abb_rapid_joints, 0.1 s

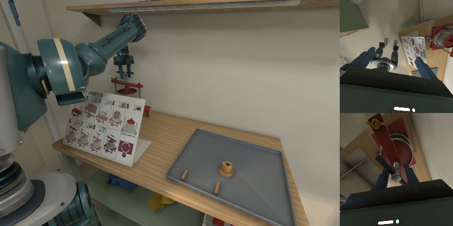R joints -38 122 19 70 -58 79 -21, 461 -542 285, 0 0 -100, 23 -97 0, 43. L joints 150 -15 -131 45 -14 104 -134, 411 -66 553, 0 0 -100, 0 -100 0, 110. Torso joints 493. Base. Camera -474 -191 522, 71 -54 -45, -59 -81 2
T_ROB_R: MoveAbsJ [-37.5,122.3,18.6,70.2,-57.7,78.5,-20.9], vmax, fine, tool0;
T_ROB_R: g_MoveTo 43.0;
T_ROB_L: MoveAbsJ [150.1,-14.5,-130.5,44.9,-14.3,104.3,-133.9], vmax, fine, tool0;
T_ROB_L: g_MoveTo 110.0;
Set_torso [492.7];
Set_base [0.0,0.0,0.0];

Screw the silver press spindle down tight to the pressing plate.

T_ROB_R: MoveAbsJ [-37.2,122.5,18.6,70.1,-57.6,78.9,-20.8], vmax, fine, tool0;
